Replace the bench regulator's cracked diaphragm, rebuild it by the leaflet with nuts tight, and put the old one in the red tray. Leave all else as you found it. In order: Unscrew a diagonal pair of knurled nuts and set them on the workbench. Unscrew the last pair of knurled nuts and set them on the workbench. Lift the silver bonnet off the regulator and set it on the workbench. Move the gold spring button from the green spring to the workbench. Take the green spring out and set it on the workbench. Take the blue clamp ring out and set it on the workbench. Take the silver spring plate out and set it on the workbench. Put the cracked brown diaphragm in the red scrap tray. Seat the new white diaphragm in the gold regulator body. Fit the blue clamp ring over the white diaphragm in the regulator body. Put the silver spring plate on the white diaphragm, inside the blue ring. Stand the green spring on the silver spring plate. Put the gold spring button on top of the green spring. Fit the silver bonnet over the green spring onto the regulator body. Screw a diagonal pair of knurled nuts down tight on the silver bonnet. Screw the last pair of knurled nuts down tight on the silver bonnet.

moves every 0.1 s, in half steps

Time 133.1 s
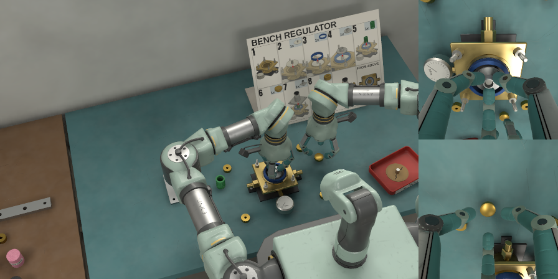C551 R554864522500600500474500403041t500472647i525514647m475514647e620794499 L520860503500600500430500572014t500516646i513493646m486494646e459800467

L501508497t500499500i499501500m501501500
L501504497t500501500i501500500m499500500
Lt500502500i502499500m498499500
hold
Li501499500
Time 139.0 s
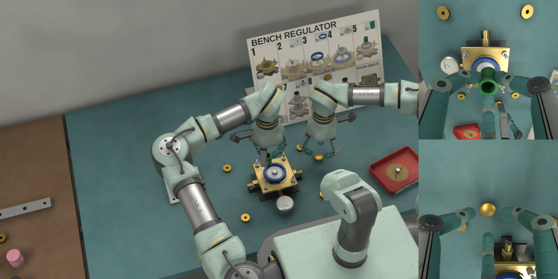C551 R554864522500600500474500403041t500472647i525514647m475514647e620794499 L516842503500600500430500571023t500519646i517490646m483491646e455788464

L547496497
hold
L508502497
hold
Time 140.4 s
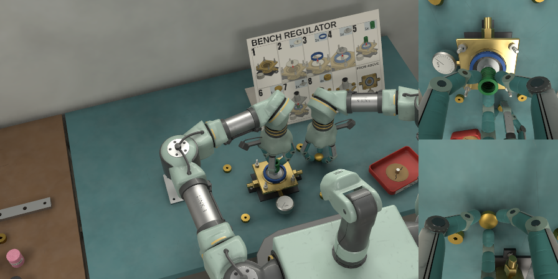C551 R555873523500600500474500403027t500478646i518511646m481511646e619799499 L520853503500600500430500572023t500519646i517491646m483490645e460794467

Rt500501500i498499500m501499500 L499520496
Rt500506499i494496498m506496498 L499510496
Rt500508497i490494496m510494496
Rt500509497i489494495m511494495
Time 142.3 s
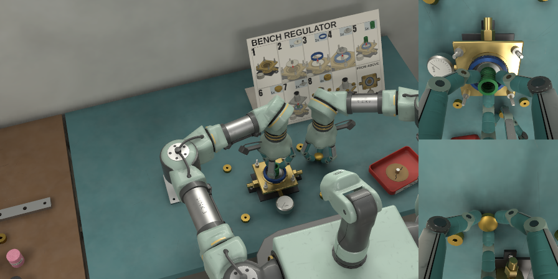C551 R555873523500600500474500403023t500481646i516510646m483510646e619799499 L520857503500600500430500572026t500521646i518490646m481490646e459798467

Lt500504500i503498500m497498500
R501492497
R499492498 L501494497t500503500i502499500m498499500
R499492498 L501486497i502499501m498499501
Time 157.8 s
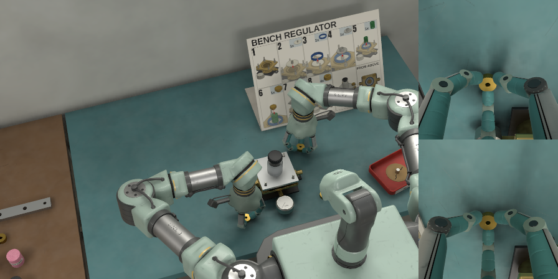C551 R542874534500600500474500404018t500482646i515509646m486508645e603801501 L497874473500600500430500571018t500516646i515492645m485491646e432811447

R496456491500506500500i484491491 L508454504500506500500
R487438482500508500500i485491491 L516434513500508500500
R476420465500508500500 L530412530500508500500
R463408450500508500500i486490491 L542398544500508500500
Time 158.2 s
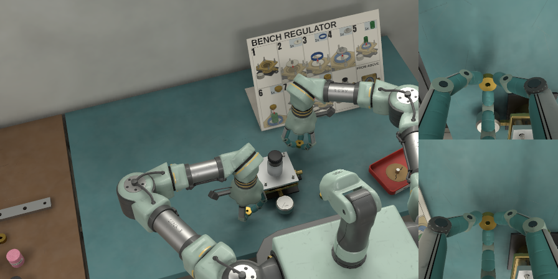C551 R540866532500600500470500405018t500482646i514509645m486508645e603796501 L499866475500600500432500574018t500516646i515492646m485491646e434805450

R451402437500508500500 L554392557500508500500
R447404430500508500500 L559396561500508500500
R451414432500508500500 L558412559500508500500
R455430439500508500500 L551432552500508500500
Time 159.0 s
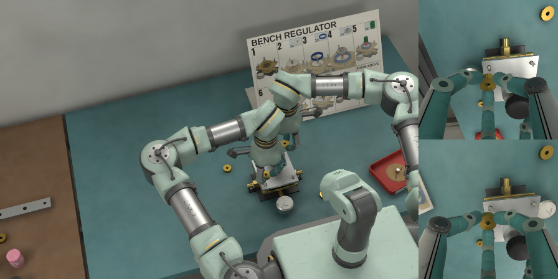C551 R527846516500600500463500407018t500482646i514509645m486508645e596783500 L513846490500600500439500579018t500516646i515492646m485491646e449790461

hold
hold
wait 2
R502498499t500513494i486489492m513491493
hold
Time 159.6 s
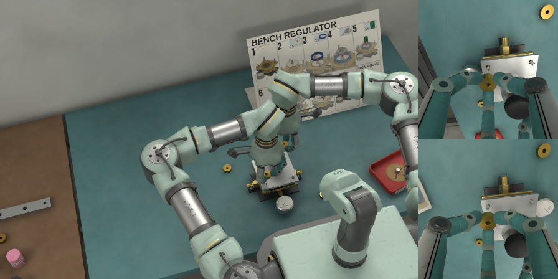C551 R527846515500600499462499407018t500482646i514509645m486508645e596783500 L513846490500600500439500579018t500516646i515491645m484491646e449790461

hold
R503506498503494501500 L499504498500492500500
R502516496503486501500 L499514498500484500500i484508492m517510490
R502528496503478501500 L499528498500478500500
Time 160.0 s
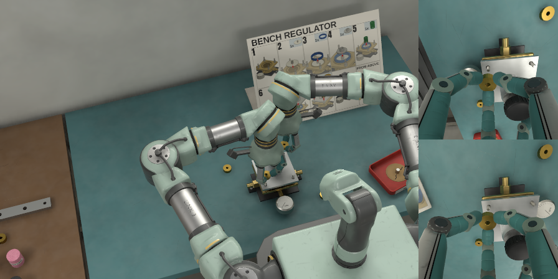C551 R527847515500600500465500407018t500482646i514508646m486508645e596784500 L512847490500600500437500577018t500516646i515491646m484491646e449791461

R501536497500476500500 L499536498500476500500
R501538497500474500500 L499538498500474500500
R501534497500476500500 L499532498500474500500
R501524497500474500500 L501524497500474500500
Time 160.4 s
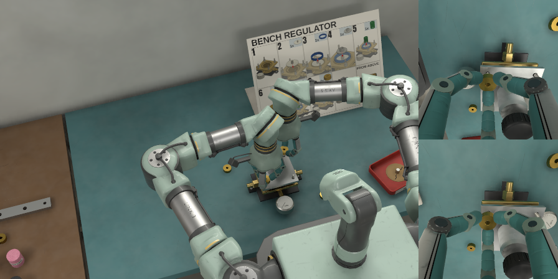C551 R527853515500600500478500403018t500482646i514508646m486508645e596787501 L512853490500600499427500568018t500516646i515491646m484491646e449796461

R501514497500476500500 L501514497503476501500
R501506497500482500500
L501502497
L501500497500496500500
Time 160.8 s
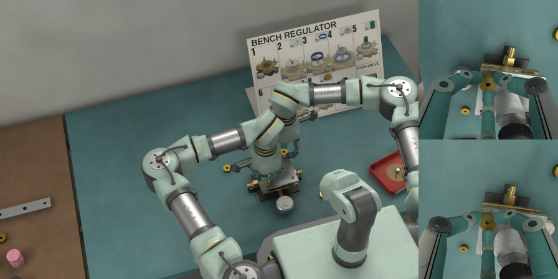C551 R527855515500600500488500401018t500482646i514508646m486508645e596788501 L512855490500600500420500560018t500516646i515491646m484491646e448798461

L501498497
R502498499t500514493i487488491
hold
R502500499500494500500 L502500499500494500500
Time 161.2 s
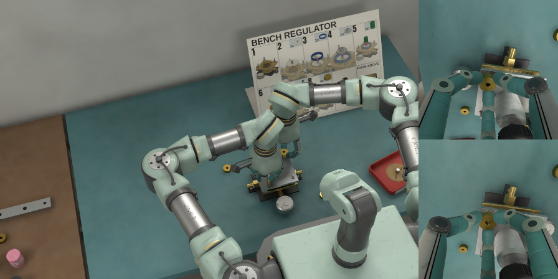C551 R527855515500600500489500401018t500482646i515508646m486508645e596788501 L512855490500600500419500559018t500516646i515491646m484491646e448798461

R501506497500484500500 L502506499500484500500
R501508497500504500500 L502510499500504500500
R501508497500552500500 L501506497500552500500
R502502499500602500500 L501502497500602500500e501484502
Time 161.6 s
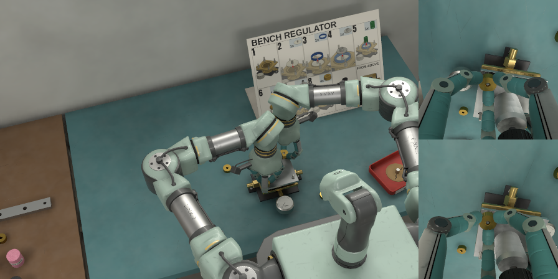C551 R527857515500600500486500401018t500482646i515508646m486508645e596789501 L512857490500600500421500561018t500516646i515491646m484491646e449799461

R502500499500634500500 L501498497500634500500
R502500499500636500500 L501498497500636500500
R503500498500618500500t500513493i485490491m512490493e497534502 L501498497500616500500
R503500498500576500500t500507497i492495496m506495497 L501500497500576500500t500494497i492504496m510505495
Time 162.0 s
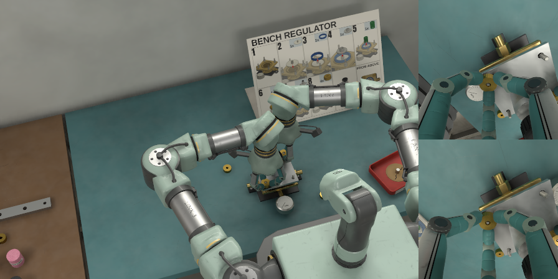C551 R527857515500600500425500434018t500482646i515508646m486509645e596792501 L512857490500600500480500598018t500516646i514491646m484492646e448794461

R503502498500526500500t500500501i500499500m501500500 L502500496500526500500t500499500i500500501m501500500
R503502498500468500500t500498500i502500500m499501500 L503502498500468500500t500501500i501499500m499499500
R503502498500414500500t500497500i503501500m498501500 L503502498500414500500t500502500i503499500m498498500
R502500499500376500500t500500499i500500499m500500499 L503502498500376500500t500500499i500499499m500499499
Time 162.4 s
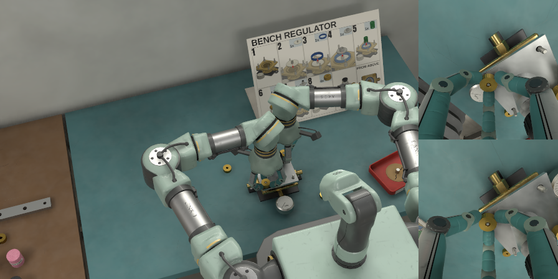C551 R527857515500600500427500432023t500480646i517509646m484510646e596794501 L512857490500600500478500597022t500519646i516491646m482491646e449795461

R502498499500356500500i500499500 L503498498500356500500
R502498499500372500500i499500500m501499500 L501496497500370500500t500499500i498501500m502500500
R501498497500406500500t500506498i492496497m508495497 L501498497500406500500t500494498i492505496m508504497
R502498499500472500500t500511496i486492493m514492493 L501498497500472500500t500488495i485509492m514508493
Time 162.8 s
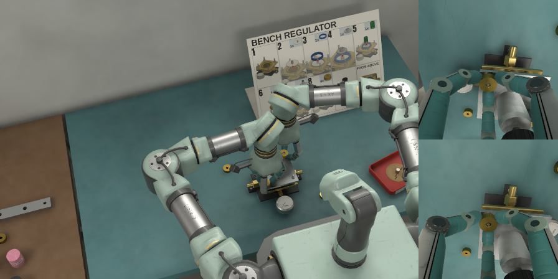C551 R527857515500600500488500401021t500481645i516510646m484509646e596790501 L512857490500600500420500560021t500518646i516491646m484491645e449800461

R502498499501544502500t500512495i485490491m516491491 L502498499501544502500
R502496499501602502500t500509496i488492494m513494494 L502496499501602502500i487506493
R502496499500636500500t500506497i491494495m509494495 L502496499500636500500
R502496499500636500500 L502496499500636500500
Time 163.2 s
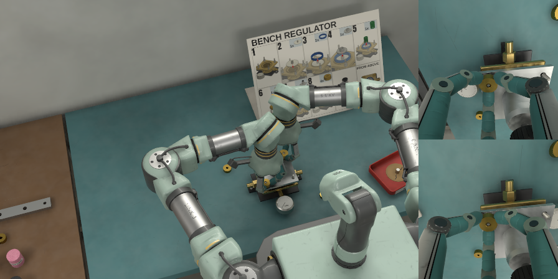C551 R527857515500600500453500412019t500483645i515509645m485509645e596792501 L512857490500600500447500585018t500517646i515492645m485491645e449797461

R502498499500616500500t500508496i489494494m511492494 L502496499500616500500t500489494i485507492m514508492
R502498499500564500500t500504498i494497497m506496497 L503496498500564500500t500494498i492504497m507504497
R503496498500496500500t500501500i499500500m500501500 L503496498500496500500t500501500i500501500m501500500
R503496498500432500500t500499500i501501500m499501500 L502496496500432500500t500502500i501500500m499499500
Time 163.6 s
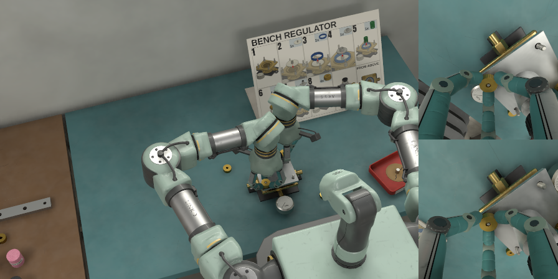C551 R527857515500600500419500441020t500482645i516509645m485509645e596794501 L512857490500600500489500599020t500518646i515492646m484491645e449793461

R502498496502386499500t500497500i502501500m498501500 L502498496500386500500t500503500i502499500m498499500
R501498497502362499500t500499500i500499500m500500499 L501498497500362500500t500500499i499499499m499500499e497546499
R501498497500352500500m501500500 L502498499500352500500t500499500m500501500
R499498498500400500500i499499500m502499500 L500498500500398500500t500499500i498500499
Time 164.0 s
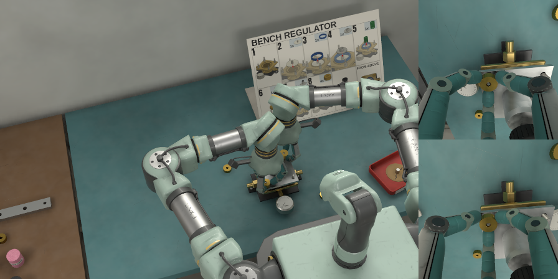C551 R527857515500600500474500403023t500480646i516510645m483510645e596790501 L513857490500600500430500571023t500520646i517491645m483490645e449799461

R502498499500488500500t500506498i493495497m508495497 L501498497500488500500t500494498i492504497m507504497
R502498499500572500500t500511495i487491492m514491492 L502498499500572500500t500489495i485508493m514508493
R502498499500624500500t500507497i490493495m510494495 L502498499500624500500t500493497i489506495m510505495
R502496499501644502500i491495495 L502496499500644500500
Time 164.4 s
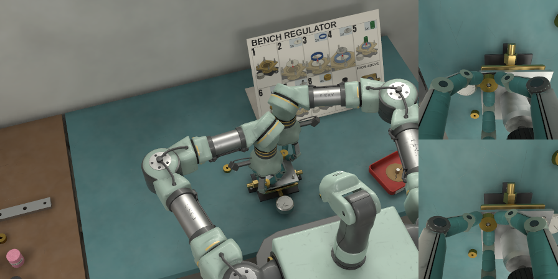C551 R527857515500600500462500407019t500482645i515509645m486509645e596791501 L512857490500600500438500579019t500518645i515492645m484492645e449798461

R502496499501650502500i490495495m509493495 L502496499500650500500t500493497i490505495m510504495
Rt500503499i495497498m504496498 Lt500496499i495503498m505502498
R502496499500514500500t500501500i499500500m500499500 L502496499502514499500t500499500i499500500m500501500
R502496499500428500500t500499500i501501500m499501500 L503496498502428499500t500502500i501499500m499500500
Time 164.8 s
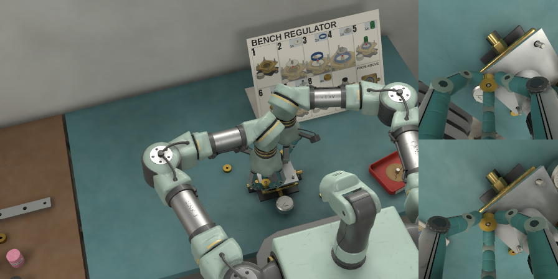C551 R527857515500600501417500445020t500482645i516509645m485510645e596794501 L512857490500600500494500600020t500518646i516492646m484492645e449793461

R502498499500376500500t500498500i501501500m499501500 L502498496500374500500m499499500
R501498497500356500500t500500499i500498499m501500499 L501498497500356500500t500500499i498500499m501501499
R502498499500350500500 L501498497500350500500
R501498497500398500500t500501500i499498500m501498500 L499498498500398500500t500500501m501500501
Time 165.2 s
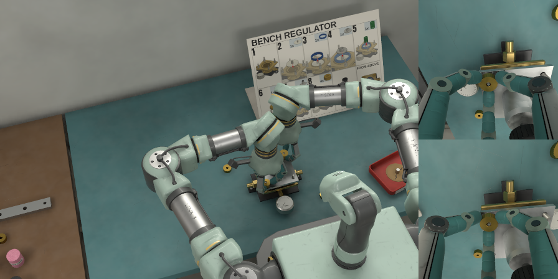C551 R527857515500600500473500404022t500481645i517510645m484510645e596790501 L513857490500600500430500571022t500520645i516491646m483491645e449798461

R501496497500486500500t500505499i492495497m508495497 L501498497500486500500t500495499i492504497m507503498
R502496496500572500500t500510496i486491493m514491493 L502498499501572502500t500490496i486507493m513507494e502486503
R502498499500624500500t500507497i490493495m510494495 L502498499501624502500t500493497i490505495m510505495
R502498499500644500500i491495495e499532503 L502498499500644500500
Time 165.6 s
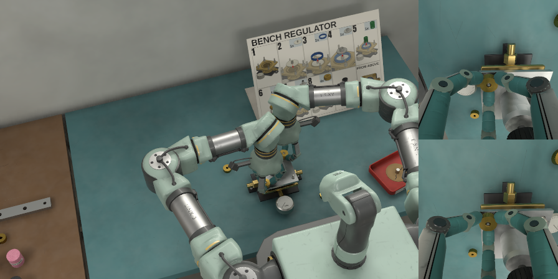C551 R527857515500600500462500407019t500482645i515509645m486509645e596790501 L512857490500600500438500579019t500518645i515492645m484492645e449798461

R502498499500650500500i490495495 L502498499500650500500i490506495m510505495
R503498498500602500500t500503499i495497498m504497498 L502496499500602500500t500497499i495503498m505502498
R503498498500514500500t500501500i499500500m500499500 L502496499500514500500t500499500i500499500m500500501
R503496498500428500500t500499500i501501500m499501500 L502498499500428500500t500501500i501499500m499499500
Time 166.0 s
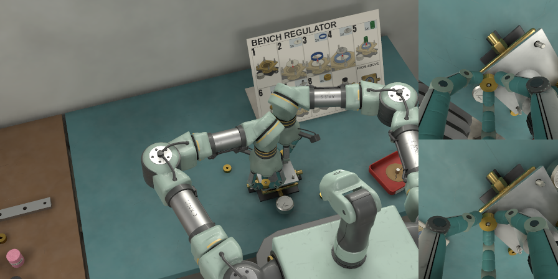C551 R527857515500600500417500445020t500482645i516510646m485509645e596794501 L512857490500600500493500600020t500518645i516492645m484491646e449793461

R502498499500376500500t500498500i502501500m499501500 L503498498500376500500t500502500i501499500m498499500
R502498499500356500500t500500499i500499500m501500500 L502498499500356500500t500500499i499500499m500501499
R501498497500350500500t500501500 L501498497500350500500
R501498497500398500500t500500501 L501498497500398500500t500499500i498500500m502501500
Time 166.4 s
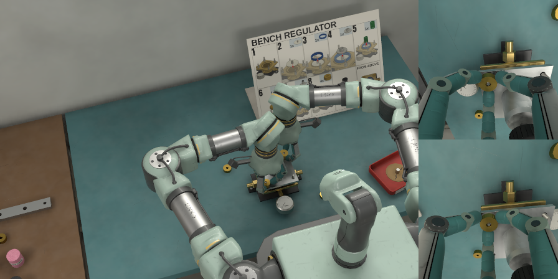C551 R527857515500600500473500404023t500481645i517511646m483509646e596790501 L513857490500600500430500571023t500520645i517491645m483491645e449798461

R501498497500486500500t500504498i493495496m508496496 L501498497500486500500t500494499i491504497m508504497
R502498499500572500500t500510496i487491493m514492493 L502498499500572500500t500490496i485508493m514508493
R502498499501624502500t500507497i491493495m510494495 L502498499500624500500t500493497i490505495m510506495
R502496499501644502500i491495496 L502498499500644500500m510504495
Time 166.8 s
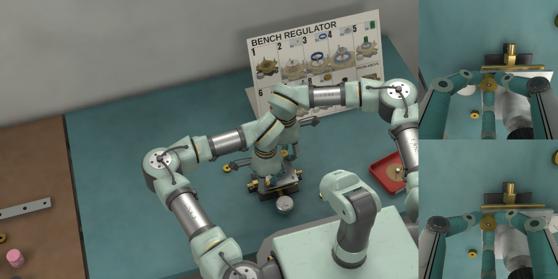C551 R527857515500600500462500407019t500482645i515509645m486509645e596791501 L512857490500600500438500579019t500518645i515492645m484492645e449797461

R502496499500650500500i490495495m509493495 L502496499500650500500i490506495m511505495
R502496499500602500500t500503499i495497498m505496498 L502496499500602500500t500497499i495503498m505502498
R502496499500514500500t500501500i499500500m501500500 L502496499500514500500t500499500i499500500m500501500e500502500
R503496498500428500500t500499500i501501500m499501500 L502498499502428499500t500501500i501499500m499500500
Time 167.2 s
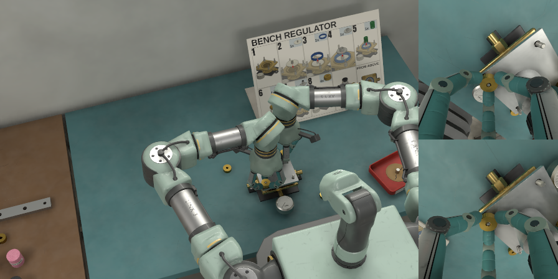C551 R527857515500600500417500445020t500482645i516510646m485509646e596794501 L512857490500600500493500600020t500518645i516491646m484491646e449792461

R503498498500376500500t500498500i501501500m499501500 L502498499502376499500t500502500i501499500m498499500
R501498497502356499500t500501499i500499499m501500499 L501498497500356500500t500500499i499500499m500501499
R501498497502350499500 L501498497500350500500
R501498497502398499500t500500501i500499500m501499500 L501498497500398500500t500499500i498501499m502500500
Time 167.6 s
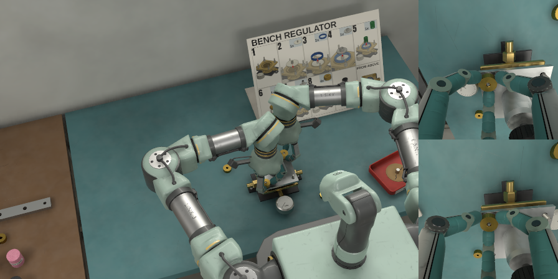C551 R527857515500600500473500404022t500482645i517511645m484510646e596790501 L513857490500600500430500571023t500519645i517491646m483491645e448798461

R502498496500486500500t500504499i493495497m508495497 L501498497500486500500t500495498i491505496m508504497
R501498497500572500500t500509496i487491493m514492493 L502498499501572502500t500490496i485508492m514508493
R502498499498624501500t500507497i490493495m511494495 L502498499501624502500i487507494
R502496499500640500500i491495496m509494495 L502496499500638500500m512506494
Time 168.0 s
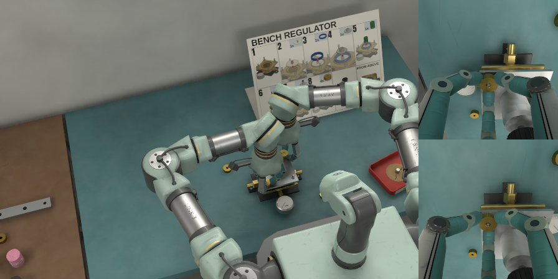C551 R527857515500600500462500407019t500482645i516509645m486509645e596790501 L513857490500600500439500579019t500518645i515491645m485492645e449797461

R502496499500634500500i490495496m509493495 L502496499500634500500t500491496i487509493m514507493
R502498499500606500500t500508496i488495494m511492493 L502496499500606500500t500490496i486509492
R502496499500566500500t500509496i486494493m512491493 L502496499500566500500
Rt500508496i488495494m510492494 Li486510492
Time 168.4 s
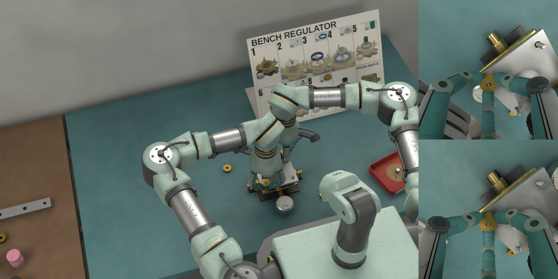C551 R527857515500600500415500447019t500482645i515509645m486509645e596793501 L513857490500600500496500600018t500517645i515491645m485491645e449792461

Rt500506498i491496496m508493496
Rt500506497i490495495m508493495
Rt500508496i488495494m510491494
R502498499501494502500t500507497i490496495m509493495 L502496499500494500500t500493496i490507494m510506494
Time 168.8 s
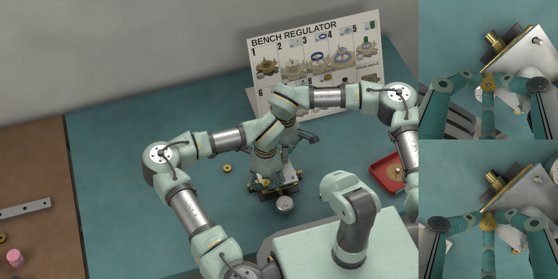C551 R527857515500600500413500451019t500482645i516509645m486509645e596794501 L512857490500600500501500600018t500517645i515491645m485491645e449792461

R502496499501466502500t500502499i497499498m503498498 L502496499500466500500t500497499i496503498m504502498
R502496499500430500500t500499500i501500500m499501500 L502498499501430502500t500501500i501500500m499500500e502528503
R502496499500392500500t500498500i502500500m498501500 L502498499501392502500t500502500i501499500m498499500
R501498497502368499500t500499500i500499500m501500500 L501498497500368500500t500500499i499500500m500501500
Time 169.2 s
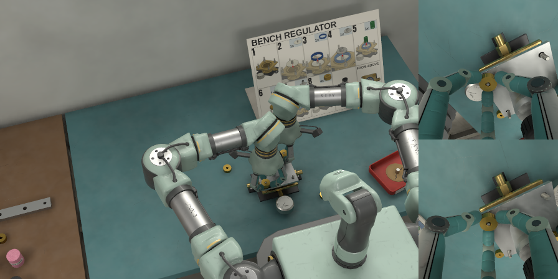C551 R527857515500600500438500421023t500480645i517510645m484510646e596792501 L513857490500600500463500593023t500519645i517491646m484489645e449795461

R501498497502356499500t500501500m501500500 L501498497500356500500t500499500
R502498496502366499500t500500501i499499501m499500501 L501498497500366500500t500503502i501498501m500501501
R502498496500442500500t500501500i497498499m504498498 L501498497500442500500t500499500i495502498m503503499
R503498498500530500500t500506497i490494495m511494495 L501498497500532500500t500493497i488506494m510507495
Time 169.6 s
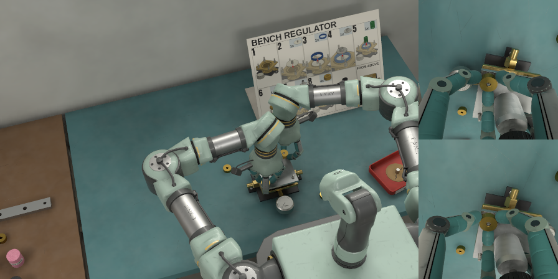C551 R527857515500600501492501400022t500481646i516510646m484509646e596788501 L513857490500600500418500557022t500520646i516491646m484490646e449800461

R502498499498604501500t500509496i487492493m514492493e499530503 L501498497500604500500t500488494i484510491m515509491
R502498499500638500500t500506497i491495495m510494495 L499496498500636500500t500492496i488507493m512507493
R502496499500650500500 L500496500500648500500t500492496i488508493m513506493
R502496499500636500500t500505498i493496497m507495496 L500496500500636500500t500493497i491507495m510505495
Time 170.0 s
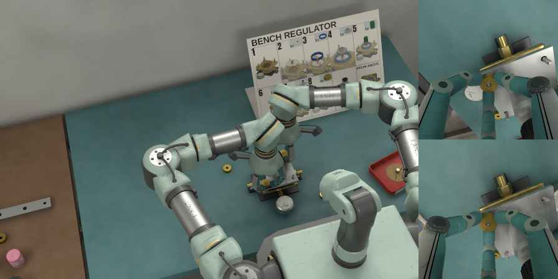C551 R527857515500600500428500430019t500482645i516509645m486509645e596792501 L513857490500600500475500597018t500518645i514491645m485491645e449795461

R502496499500560500500t500502500i497499499m502498499 L502496499500560500500t500498499i497503498m504502498
R502496499500468500500t500499500i501500500m499500500 L502496499500468500500t500501500i501500500m499500500
R502498499500396500500t500498500i501501500m498501500 L502496499500396500500t500502500i502499500m499499500
R501498497500362500500t500500499i499499500m501500500 L502496499500362500500t500499500i499500500m501501500
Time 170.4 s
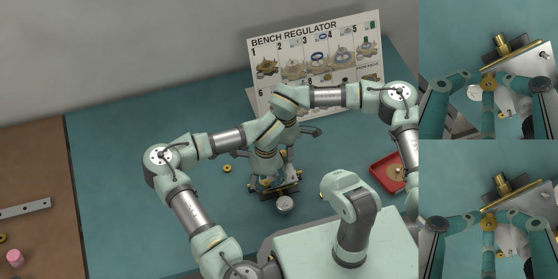C551 R527857515500600500437500422023t500480645i517510646m484510646e596792501 L513857490500600500464500593023t500520645i516490645m483490645e449794461

R501498497500352500500t500501500 L501498497501352502500t500499500
R501498497500364500500t500500502i500500501m498501501 L501498497501364502500t500503501i502499501m498499501
R501498497500440500500t500501500i496498498m504497498 L501498497501442502500t500499500i495503498m504503498
R502498499500530500500t500507497i489493494m511493494 L502498499500530500500t500493497i489507494m511507494
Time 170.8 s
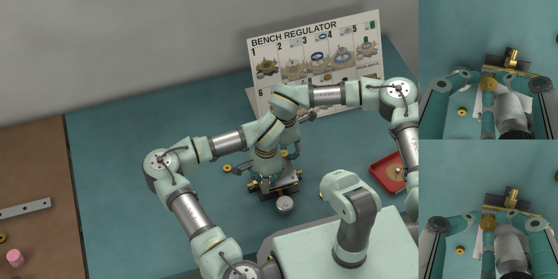C551 R527857515500600500492500400021t500481646i516510646m484509645e596789501 L513857490500600500418500557022t500520645i515491645m484490646e449799461

R502498499501604502500t500509495i487491493m513492493 L502498499500604500500t500488495i485510491m516510491
R502496499501638502500t500506497i491494495m509494495 L500498500500636500500t500492497i489507494m512507494
R502496499500650500500i490494495 L499496498500648500500t500494497i491506495m510505495e503468501
R502496499500636500500t500505498i492496496m507494496 L500496500500636500500t500495498i493505496m508504496
